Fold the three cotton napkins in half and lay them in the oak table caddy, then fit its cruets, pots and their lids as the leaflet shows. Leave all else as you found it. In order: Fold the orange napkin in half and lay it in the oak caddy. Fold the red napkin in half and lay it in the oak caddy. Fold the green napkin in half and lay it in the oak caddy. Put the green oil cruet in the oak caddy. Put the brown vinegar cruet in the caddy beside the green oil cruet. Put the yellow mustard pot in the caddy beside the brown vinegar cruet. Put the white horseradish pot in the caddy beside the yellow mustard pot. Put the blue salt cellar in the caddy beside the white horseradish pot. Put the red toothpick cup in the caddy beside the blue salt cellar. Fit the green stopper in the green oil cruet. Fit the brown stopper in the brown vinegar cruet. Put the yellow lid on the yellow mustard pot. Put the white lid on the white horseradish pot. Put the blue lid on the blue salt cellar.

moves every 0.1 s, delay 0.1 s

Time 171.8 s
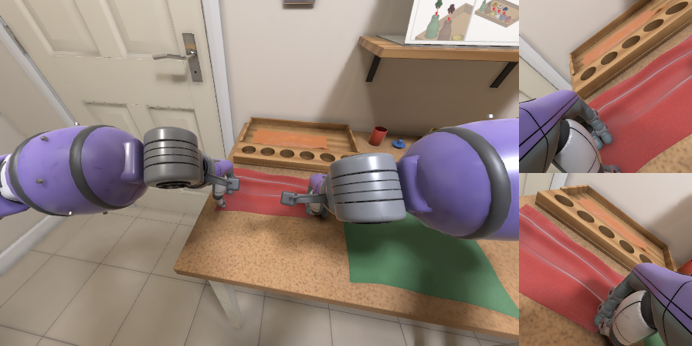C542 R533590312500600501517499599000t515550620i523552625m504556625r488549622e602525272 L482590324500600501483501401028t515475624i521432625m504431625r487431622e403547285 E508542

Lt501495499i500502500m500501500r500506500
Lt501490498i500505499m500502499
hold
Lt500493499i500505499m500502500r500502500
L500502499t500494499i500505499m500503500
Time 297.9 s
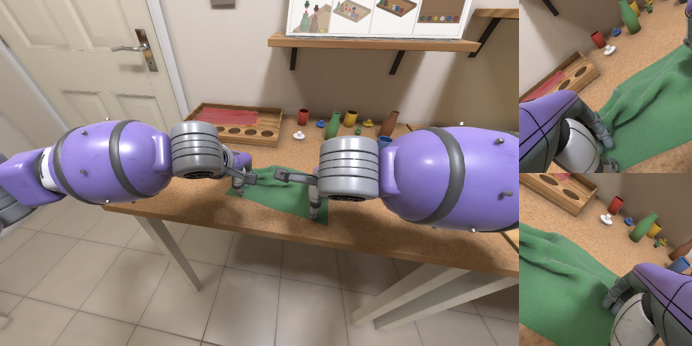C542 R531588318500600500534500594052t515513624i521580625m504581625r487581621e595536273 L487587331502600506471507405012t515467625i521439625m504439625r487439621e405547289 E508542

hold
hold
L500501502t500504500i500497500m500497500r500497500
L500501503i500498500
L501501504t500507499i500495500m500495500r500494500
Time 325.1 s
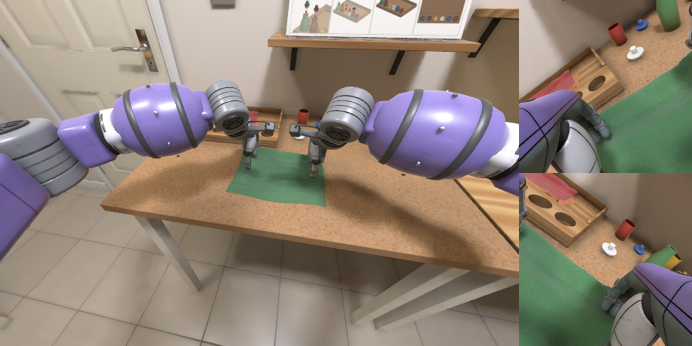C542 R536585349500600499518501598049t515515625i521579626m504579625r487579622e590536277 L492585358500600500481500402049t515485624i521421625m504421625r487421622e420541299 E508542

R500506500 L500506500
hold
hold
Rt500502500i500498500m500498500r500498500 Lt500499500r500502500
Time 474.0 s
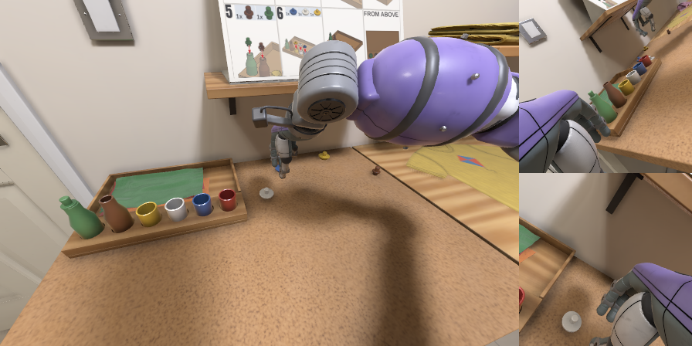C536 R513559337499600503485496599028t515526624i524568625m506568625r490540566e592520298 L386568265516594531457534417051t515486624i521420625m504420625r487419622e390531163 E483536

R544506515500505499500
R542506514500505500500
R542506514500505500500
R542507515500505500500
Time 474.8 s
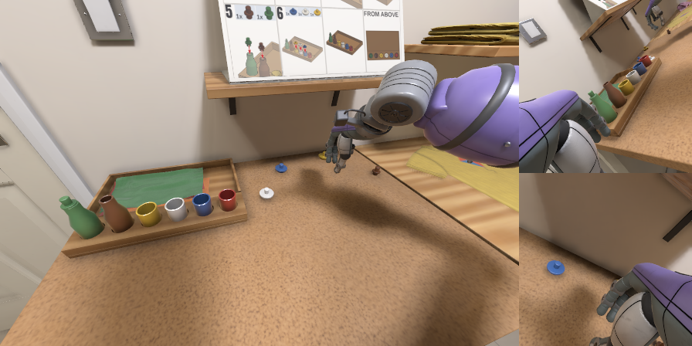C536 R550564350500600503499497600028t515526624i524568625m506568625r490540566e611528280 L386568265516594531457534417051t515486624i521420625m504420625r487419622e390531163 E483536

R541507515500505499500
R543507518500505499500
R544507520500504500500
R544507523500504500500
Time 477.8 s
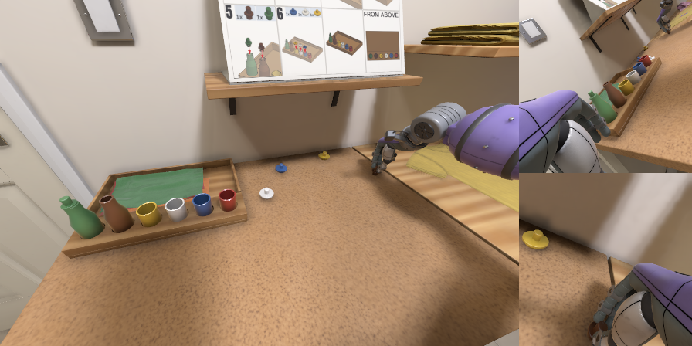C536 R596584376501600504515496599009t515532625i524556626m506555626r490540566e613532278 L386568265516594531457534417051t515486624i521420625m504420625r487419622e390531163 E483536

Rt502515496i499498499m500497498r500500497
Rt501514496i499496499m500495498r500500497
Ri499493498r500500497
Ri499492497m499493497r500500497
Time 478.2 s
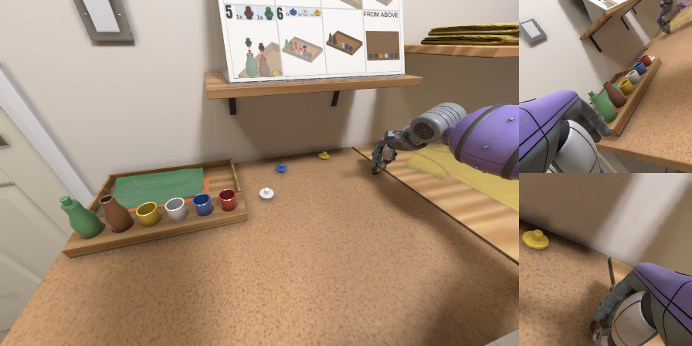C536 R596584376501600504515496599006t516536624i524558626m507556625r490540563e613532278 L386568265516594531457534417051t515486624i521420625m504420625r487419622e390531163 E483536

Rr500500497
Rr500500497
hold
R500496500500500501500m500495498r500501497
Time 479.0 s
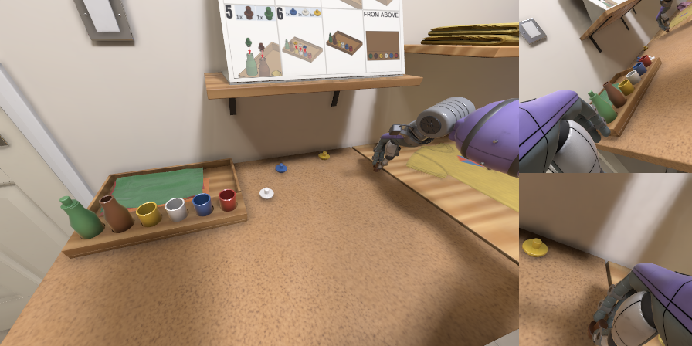C536 R596580375497600505514496599005t515536624i524557625m506554625r490541557e614532277 L386568265516594531457534417051t515486624i521420625m504420625r487419622e390531163 E483536

R472478482500497501500
R462481477500497500500
R456483475500496500500
R455486476499496500500
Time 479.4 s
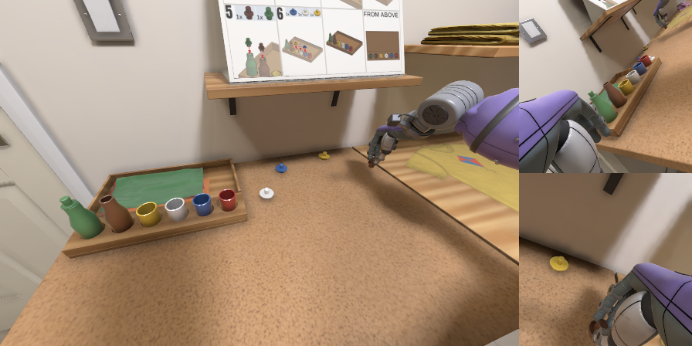C536 R584571367497600506510495599005t515536624i525557625m506554625r490542556e616531273 L386568265516594531457534417051t515486624i521420625m504420625r487419622e390531163 E483536

R456488479499496501500
R458490482499496501500
R459490482499495500500e495494508 Le501500500
R459491482500495500500
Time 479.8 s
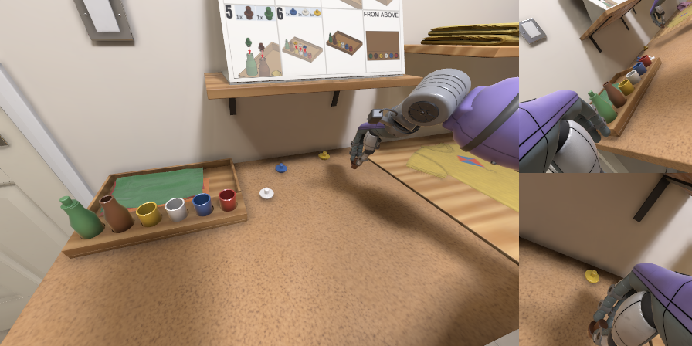C536 R565566358496600505504495600005t515536624i525557625m506554625r490542556e616530274 L386568265516594531457534417051t515486624i521420625m504420625r487419622e390531163 E483536

R458491483500495500500
R457493483499495500500
R457493483499495500500
R458493483500495500500
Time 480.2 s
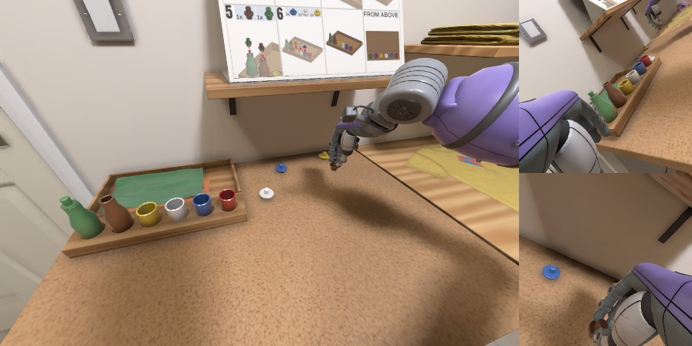C536 R547562350496600505497495600005t515536624i525557625m506554625r490542556e612527279 L386568265516594531457534417051t515486624i521420625m504420625r487419622e390531163 E483536

R457493483500495501500e484491520
R456493484499495501500e481490522
R457494484499495500500e478491521
R456495484500494500500e477490521
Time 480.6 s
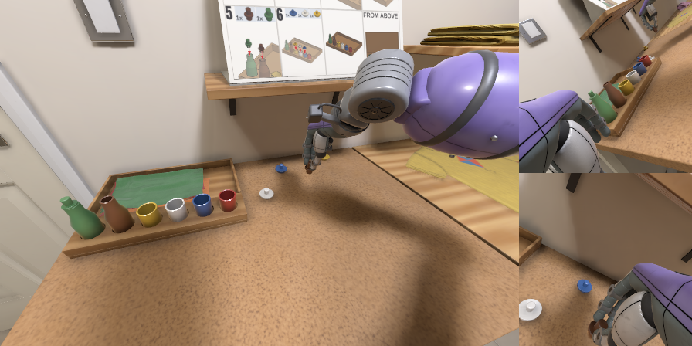C536 R528560343495600504489495599005t515536624i525557625m506554625r490542556e605525288 L386568265516594531457534417051t515486624i521420625m504420625r487419622e390531163 E483536

R456494485500494500500
R456494485500495500500
R456495486500495500500
R455496486500495500500
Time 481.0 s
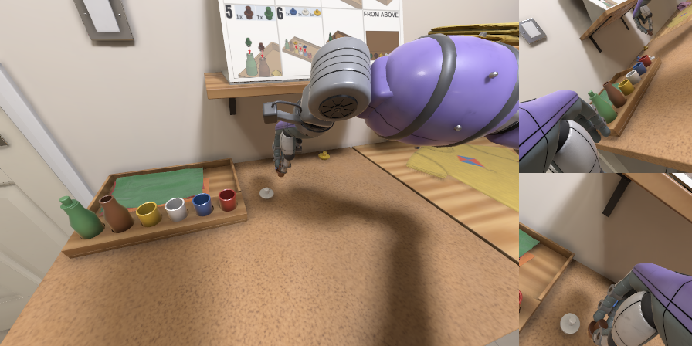C536 R509557336495600504481495598005t515536624i525557625m506554625r490542556e593520297 L386568265516594531457534417051t515486624i521420625m504420625r487419622e390531163 E483536

R456496487500495501500
R455495487500494501500e463488515
R455495487500494500500t500511497i498492497r500501499e461490514
R455495488500495500500e459491512
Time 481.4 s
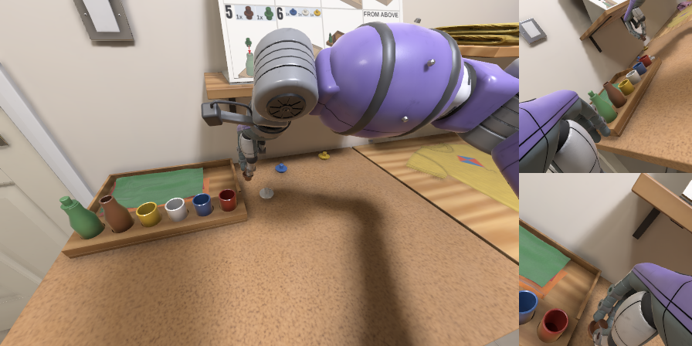C536 R490555330495600504473495596005t515536624i525557625m506554625r490542556e578516305 L386568265515594531457534417051t515486624i521420625m504420625r487419622e390531163 E483536

R456496489500495500500
R455495489500494501500
R454495489500494501500
R454496489500494500500
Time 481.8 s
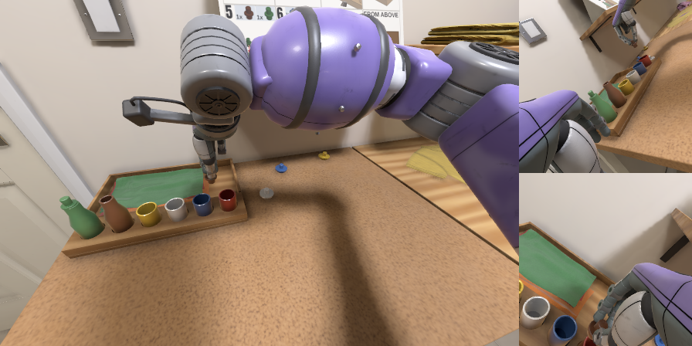C536 R471553325495600503466496594005t515536624i524557625m506554625r490543555e560513309 L386568265516594531457534417051t515486624i521420625m504420625r487419622e390531163 E483536

R455497490500495500500
R454497490500495501500
R455498491501495501500
R455499491501496501500
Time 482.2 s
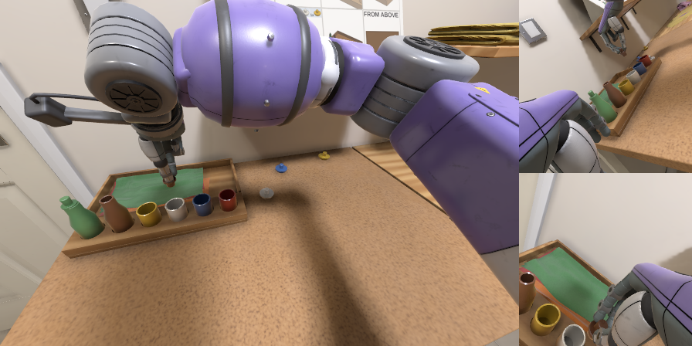C536 R452552320495600502459496591005t515536624i524557625m506554625r490543555e542512309 L386568265516594531457534417051t515486624i521420625m504420625r487419622e390531163 E483536

R454499491500496500500
R452500493500496500500
R452502495501496501500
R461504497
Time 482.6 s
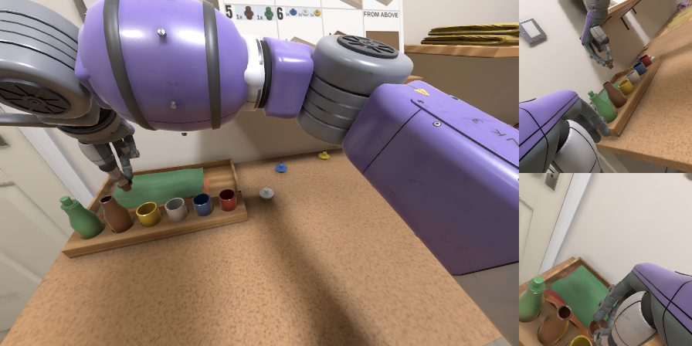C536 R432551316495600502454496588005t515536624i524557625m506554625r490543555e523511305 L386568265516594531457534417051t515486624i521420625m504420625r487419622e390531163 E483536

R474505498
R488507499
R495508499
R498506500
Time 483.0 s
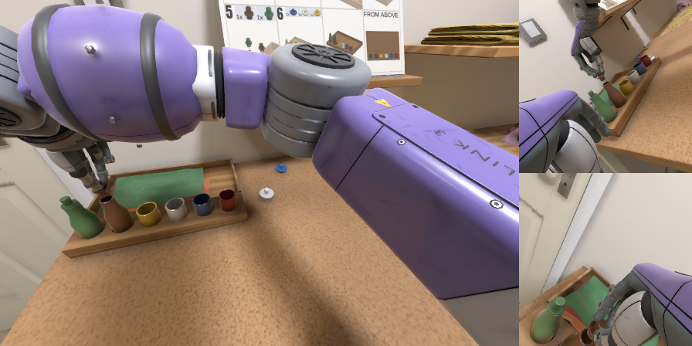C536 R422554315494600502452495588005t515536624i524557625m506554625r490543555e512513301 L386568265516594531457534417051t515486624i521420625m504420625r487419622e390531163 E483536

R499502499500499500500
hold
R501500500
hold
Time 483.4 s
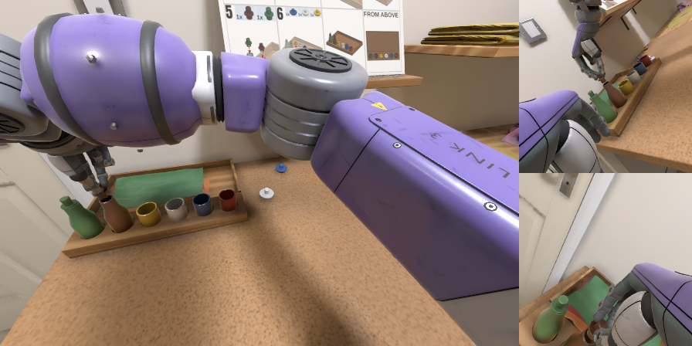C536 R421555315494600502452495587005t515536624i524557625m506554625r490543555e512514301 L386568265516594531457534417051t515486624i521420625m504420625r487419622e390531163 E483536

hold
R500501500501501499500
R500502499
R500502499502500499500
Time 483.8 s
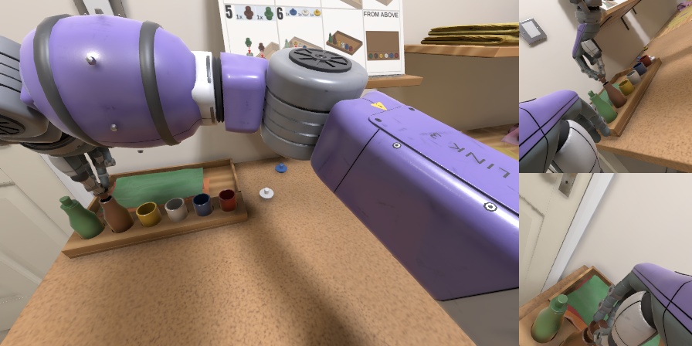C536 R422555315495600503452495588005t515536624i524557625m506554625r490543555e512514300 L386568265516594531457534417051t515486624i521420625m504420625r487419622e390531163 E483536

R500502499502500499500
R500502499
hold
hold
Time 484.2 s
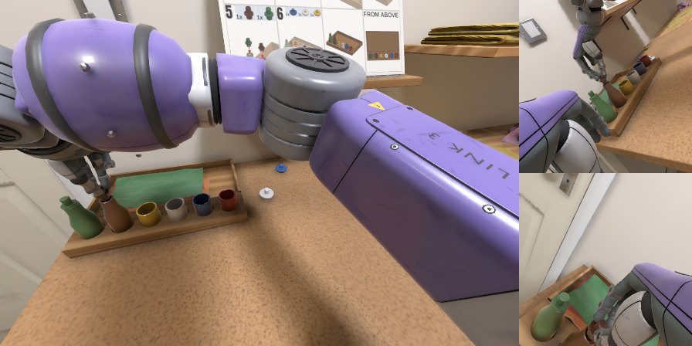C536 R422556315496600505452494588005t515536624i524557625m506554625r490543555e511514300 L386568265516594531457534417051t515486624i521420625m504420625r487419622e390531163 E483536

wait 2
R500500501
R501501501
R501502501
R500503500
R499503500
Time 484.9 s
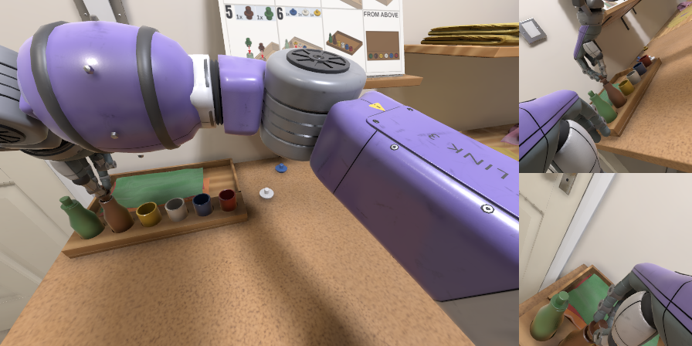C536 R422557315496600505452494588005t515536624i524557625m506554625r490543555e511514300 L386568265516594531457534417051t515486624i521420625m504420625r487419622e390531163 E483536

R500503499
R500503500
R500504500
R500504500
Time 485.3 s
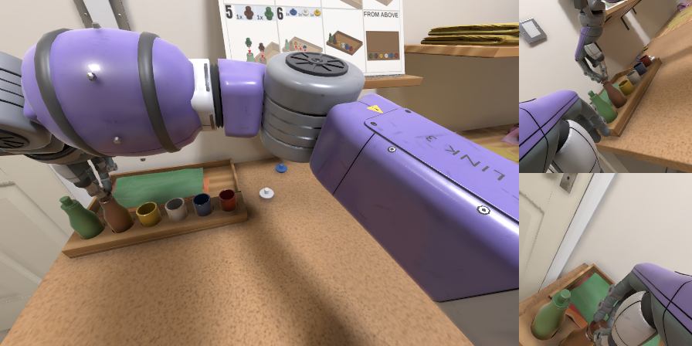C536 R422558315496600505452494588005t515536624i524557625m506554625r490543555e511515300 L386568265516594531457534417051t515486624i521420625m504420625r487419622e390531163 E483536

R500503500t502511496i497491497
R500502500
R500502500
hold
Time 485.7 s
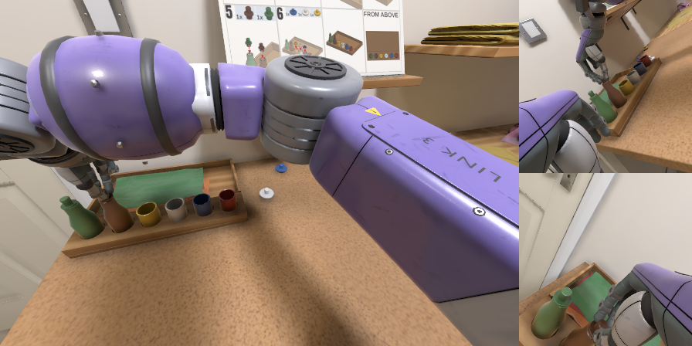C536 R422559315496600505452494588005t515536624i524557625m506554625r490543555e511515301 L386568265516594531457534417051t515486624i521420625m504420625r487419622e390531163 E483536

hold
hold
R500501500
R500502500
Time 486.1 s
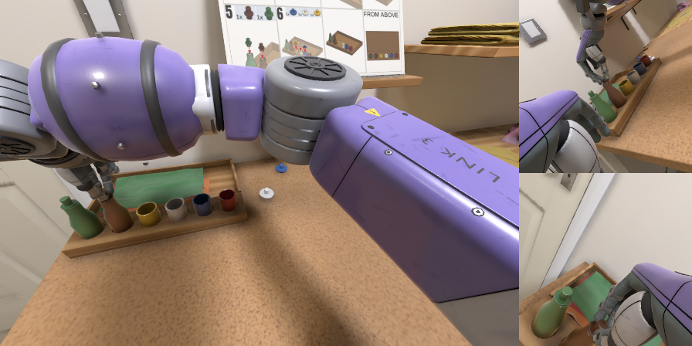C536 R422560315496600505452494588005t515536624i523557625m506554625r490543555e511516301 L386568265516594531457534417051t515486624i521420625m504420625r487419622e390531163 E483536

R500503500
R500504500500500499500t501512497i499492497m500497499
hold
R500505500
hold
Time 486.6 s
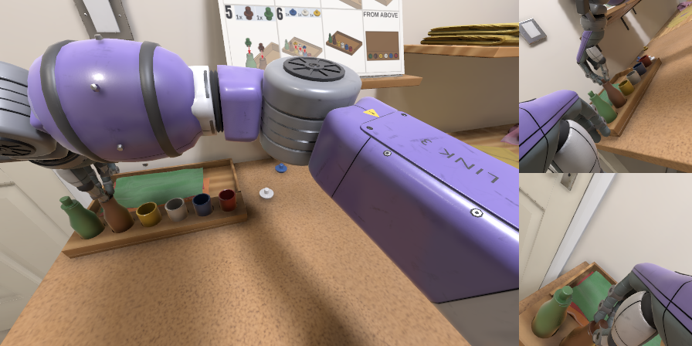C536 R422560315496600505452494588005t515536624i524557625m506554625r490543555e511516301 L386568265516594531457534417051t515486624i521420625m504420625r487419622e390531163 E483536

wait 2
R500502500t500506498i499496498m500499499
R500501500t500499500i500499500m500499500
R500501500i500501500m500501500
Rt500499500i500502500m500502500
R500500500t500498500i500502500m500503500
Rt500497500i500503500m500504500
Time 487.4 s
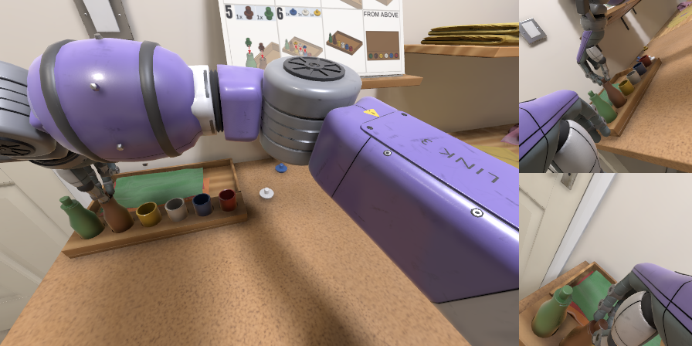C536 R422560315496600505452494588008t515534625i525559625m506555625r490543555e511516301 L386568265516594531457534417051t515486624i521420625m504420625r487419622e390531163 E483536

Rt500492500i499508500m500511500r500498504
R500500500t500494500i499506500r500499505
Rt500496500r500499506
Rr500499506
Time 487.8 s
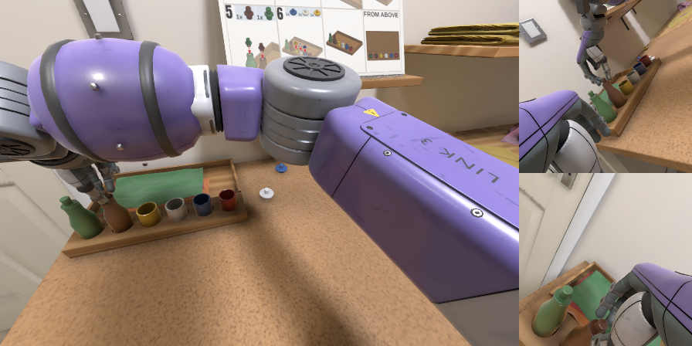C536 R422560315496600505452494588022t515528625i524566625m506564625r490542559e511516301 L386568265516594531457534417051t515486624i521420625m504420625r487419622e390531163 E483536

Rt500498500i500502500m500502501r500499505
Rr500499504
hold
Rm500501500
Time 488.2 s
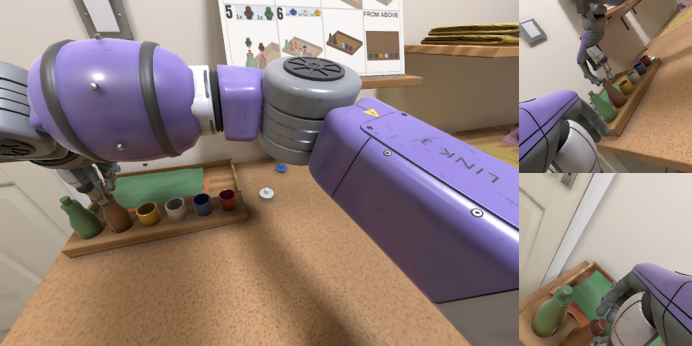C536 R422560315496600505452494588027t515526624i524568625m506568626r490541565e511516301 L386568265516594531457534417051t515486624i521420625m504420625r487419622e390531163 E483536

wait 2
R499495500
R498489500
R498484500
R501482501
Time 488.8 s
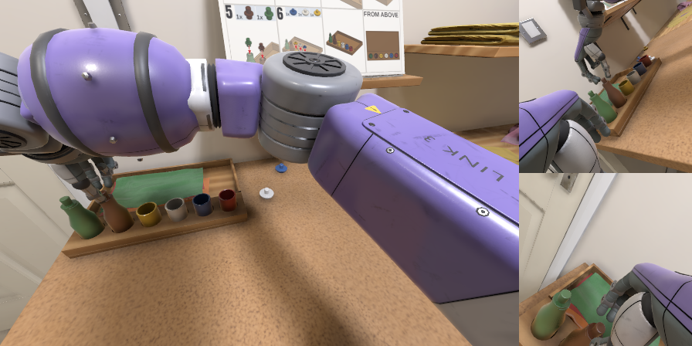C536 R421557315497600505452494588028t515525624i524568625m506569625r490540566e511515300 L386568265516594531457534417051t515486624i521420625m504420625r487419622e390531163 E483536

R518487501501501500500
R536495502501503500500m500499500
R547498504501504500500
R549500506500505500500
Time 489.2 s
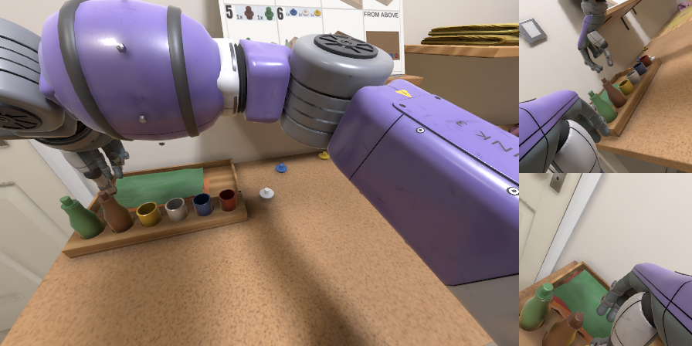C537 R434553318496600507457493590028t515525624i524568625m506568625r490540566e519512302 L387568268516594530455534418051t515486624i521420625m504420625r487419622e389532165 E483536

R548503508500505500500
R547505510500505500500t500501500i500499500
R545507510501505500500
R545509510501505500500
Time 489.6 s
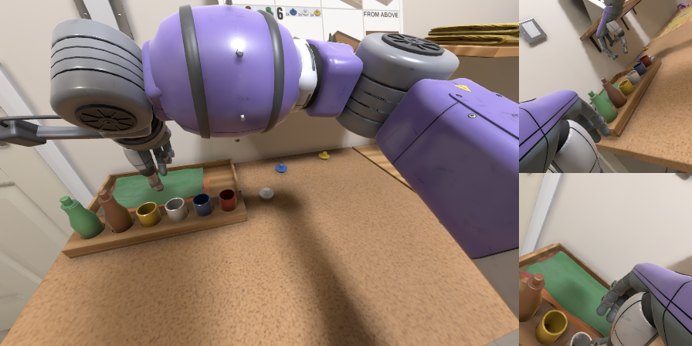C536 R452554320496600508461491592027t515526624i524568625m506568625r490540566e536511308 L386568265516594531457535417051t515486624i521420625m504420625r487419622e390531163 E483536

R545511511501505500500
R544511511502505500500
R544512511502505500500
R544513511502505500500
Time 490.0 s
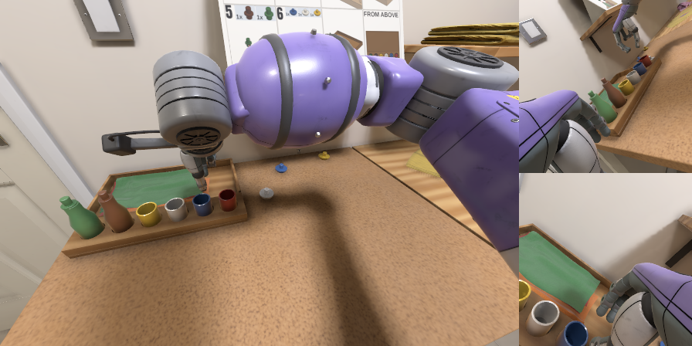C536 R471558325495599511468488594026t515526624i524567625m506568625r490540566e554514310 L386568265516594531457535417051t515486624i521420625m504420625r487419622e390531163 E483536

R544512512502505500500e541507493
R544512513502505500500e541506490
R544511513502505500500
R543510513502505500500
